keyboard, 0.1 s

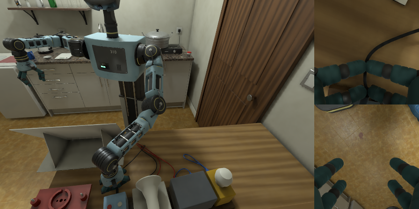R -770 437 798, -1 100 0, -49 0 -87, 64, tips 19 -40 131, 19 40 131, -19 40 131, -19 -39 131. L -172 665 279, -1 100 6, 89 -2 46, 0, tips 19 5 110, 19 -8 110, -19 -7 109, -19 9 109. Base. Camera 697, 1 61 79, 100 -2 0

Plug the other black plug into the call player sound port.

L> d1 f1 s3
